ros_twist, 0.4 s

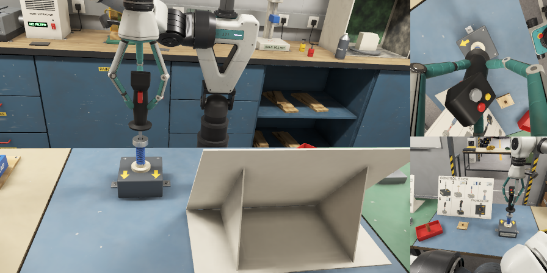R 542 -271 235, 0 0 -100, -57 82 0, 31, tips 0 -22 198, 17 11 198, -20 12 199. Base. Camera 1224 -206 526, -87 12 -48, 9 99 8

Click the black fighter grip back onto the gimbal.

twist: {linear: {x: 0.000, y: -0.002, z: -0.026}, angular: {x: 0.04, y: 0.00, z: 0.00}}
gripper: {position: 0.015}
thumb: {thumb_x: 0.000, thumb_y: 0.046, thumb_z: -0.025}
index: {index_x: -0.051, index_y: -0.030, index_z: -0.038}
middle: {middle_x: 0.051, middle_y: -0.030, middle_z: -0.041}
cmd_vel: {linear: {x: 0.000, y: 0.000}, angular: {z: 0.000}}
